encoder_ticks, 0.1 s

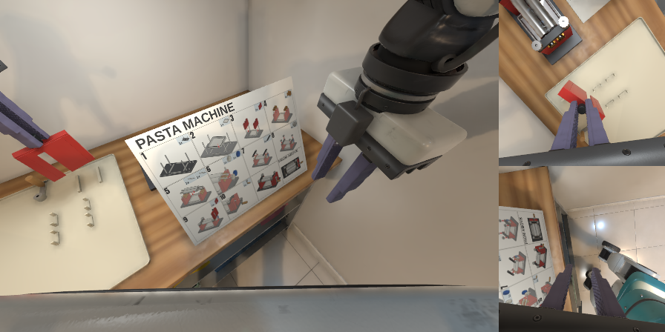R joints 126 42 -98 128 -59 87 155, 300 -139 231, 0 0 -100, -95 -32 0, 37. L joints 104 73 -84 90 94 -109 -67, 431 464 224, 0 0 -100, -100 -8 0, 15. Torso joints 389. Base. Camera 144 -1 490, 61 -1 -80, -2 -100 0
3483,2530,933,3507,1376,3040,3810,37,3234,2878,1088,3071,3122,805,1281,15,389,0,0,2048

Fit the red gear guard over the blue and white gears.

3482,2530,933,3508,1376,3039,3810,37,3231,2811,1097,3058,3133,804,1442,0,389,0,0,2048
